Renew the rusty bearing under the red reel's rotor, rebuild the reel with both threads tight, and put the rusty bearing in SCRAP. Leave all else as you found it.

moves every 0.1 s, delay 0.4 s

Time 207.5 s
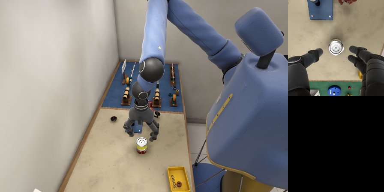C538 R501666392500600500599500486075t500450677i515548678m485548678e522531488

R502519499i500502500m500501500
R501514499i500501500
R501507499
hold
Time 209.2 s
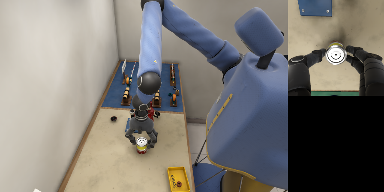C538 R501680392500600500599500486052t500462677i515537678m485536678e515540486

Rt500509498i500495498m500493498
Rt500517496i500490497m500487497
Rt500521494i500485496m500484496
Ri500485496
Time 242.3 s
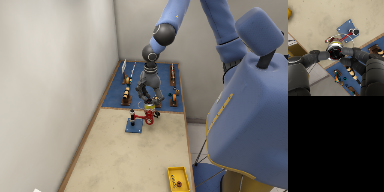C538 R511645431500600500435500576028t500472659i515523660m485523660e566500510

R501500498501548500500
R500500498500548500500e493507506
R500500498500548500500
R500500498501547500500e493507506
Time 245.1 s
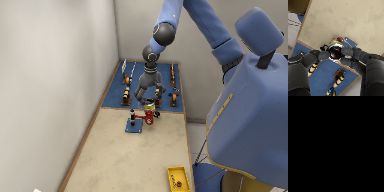C538 R511645430500600500409500460028t500472659i515523661m485523661e550520526

R500498499500453500500t500501499i500501499m500501499e505494498
R501499499500453500500t500501500
R501500499500453500500t500501500e504494497
R501500499500453500500
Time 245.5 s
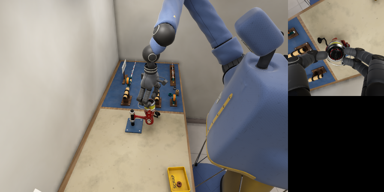C538 R511645430500600500462500408041t500467659i515531661m485531661e552517524

R501498498500453500500e505495497
R501498498500453500500
R500499499500453500500e505494497
R500500499500452500500
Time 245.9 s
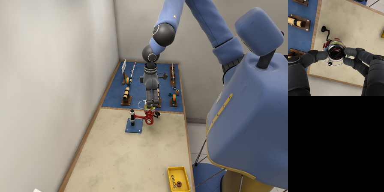C538 R511645431500600500524500403040t500468659i515531660m485531660e554515523

R501499499500453500500e505494497
R501499499500453500500
R501499499499453500500e506494497
R501499499499453500500
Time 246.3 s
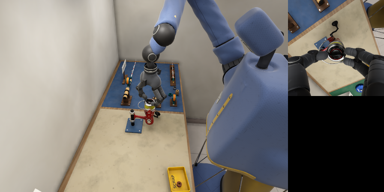C538 R511645430500600500587500452040t500468659i515531660m485531660e556511520

R501498498500457501500t500505500i500495500m500495500
R500499498500475501500
R500499499500492500500t500504500i500495500m500495500
Rt500503500i500495500m500495500
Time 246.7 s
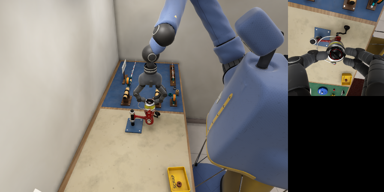C538 R511645430501600500598500522040t500468659i515531660m485531660e559508518

R501499499i500495500m500495500
Rt500498500i500495500m500495500
Rt500502498i500497499m500497499
Rt500509495i500493496m500493496
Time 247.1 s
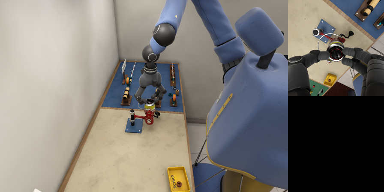C538 R511645430500600500590500543029t500473659i515525660m485525660e559508518

Rt500516492i500489494m500488494
Rt500517491i500487493m500487493
Rt500519491i500485493m500485493
hold
Rt500518491
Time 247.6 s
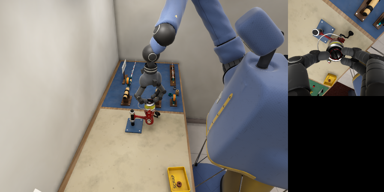C538 R511645431500600500590500543028t500473659i515523660m485524660e559508518

Rm500484492
hold
R501500498500504500500
R501500498501521500500e498502501
R501500498501538500500
R501500498500546500500e495507506
R501500498500547500500
R500500498500546500500e494507505
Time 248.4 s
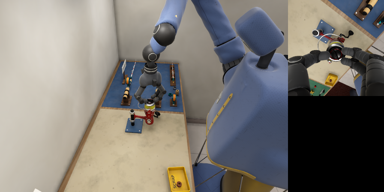C538 R511645430500600500593500537028t500473659i515523660m485524661e559508518

R500500498500547499500
R500500498500547499500e493508506
R500500498500546500500
R500500498501546500500e494508506
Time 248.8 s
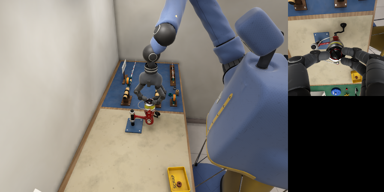C538 R511645431500600500592500462028t500473659i515524661m485524661e557511520

R500500498500546500500
R500500498500546500500e495507506
R500500499500547500500
R500500498500547500500e494508506
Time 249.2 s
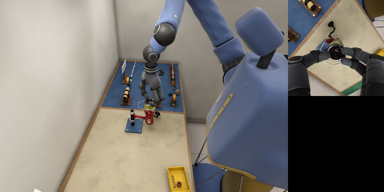C538 R511645430500600500545500411028t500473659i515523661m485524661e555513522

R500500499500547500500
R500500499500547500500e495508506
R500500499500546500500
R500500499500546500500e495508506
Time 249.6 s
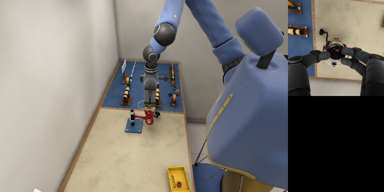C538 R512645430500600500486500401028t500473659i515523661m485524661e553515523

R500500499500542500500
R500500499500526500500
hold
hold
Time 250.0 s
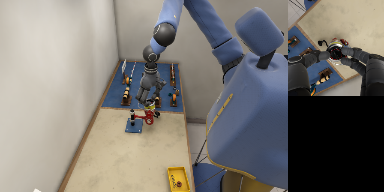C538 R511645430500600500420500440028t500473659i515523661m485524661e551519525

Rt500517491m500485493
Rt500509496i500493497m500492497
Rt500499500i500500501m500500501
Rt500498500i500502500m500502500
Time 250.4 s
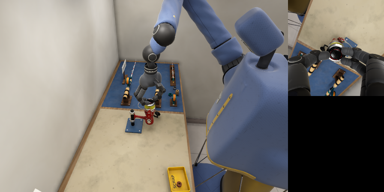C538 R511645430500600500409500459028t500473659i515523660m485524660e550520526

Rt500497500i500504500m500503500
Rt500495500i500505500m500505500
Rt500492500i500510500m500509500
Rt500494500i500508500
Rt500497499i500505499
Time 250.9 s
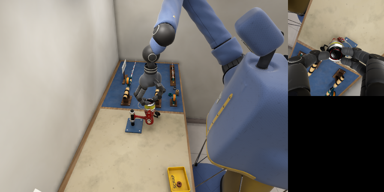C538 R511645430500600500408500460031t500471659i515524661m485525661e550520526

R500494499m500501499
R500486499t500500501i500502501m500502501e509493501
R502476499500498502500t500496508i500511514m500510514e517488503
R504466499499494505500t500484517i500512515m500512515e525486508
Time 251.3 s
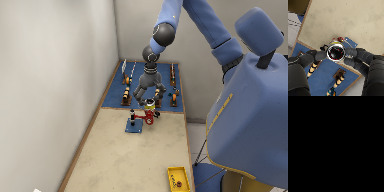C538 R511645430500600500408500460046t500465659i515533661m485533661e550520526

R506463500498487510500t500476516i500518512m500519512e535485515
R510465501498479516500t500472509i500521505m500521505
R513468502500474520500t500473502i500529503m500529503
R515471503501474522500t500473500i500526502m500525502
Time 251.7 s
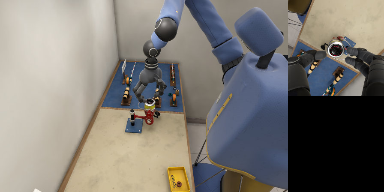C538 R512636430496600499410496456063t500458668i515544672m485543673e557515528

R517474503502476520500t500478499i500526500m500526500e546495526
R519474504504479518500m500516499
R515480502503487512500t500494499
R507492500501495505500t500497500
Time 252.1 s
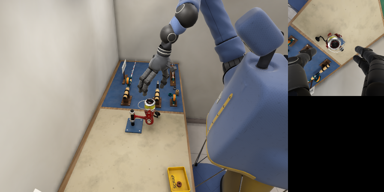C538 R515623432473596493431476431121t500426677i515570678m485570679e572510535

R500499498t500499500
hold
Rt500501500
hold
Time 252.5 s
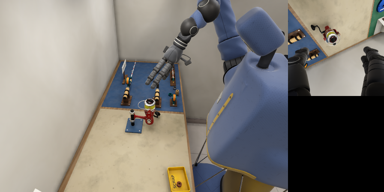C538 R522613433454588487458466416152t500407676i515591678m485591678e590508544

hold
hold
hold
hold
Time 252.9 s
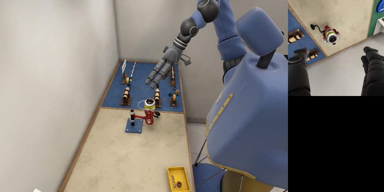C538 R521614433454588487458466416152t500408676i515591678m485591678e590508544

hold
hold
hold
hold
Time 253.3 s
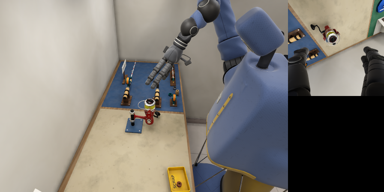C538 R521614433454588487458466416152t500408676i515591678m485591678e590508544

hold
hold
hold
hold
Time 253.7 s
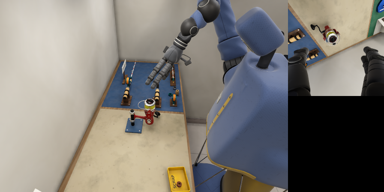C538 R521614433454588487458466416152t500408676i515591678m485591678e590508544

hold
hold
hold
hold
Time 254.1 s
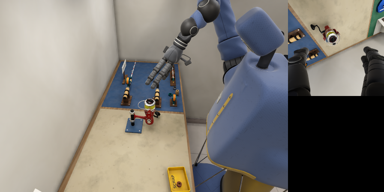C538 R521614433454588487458466416152t500408676i515591678m485591678e590508544

done
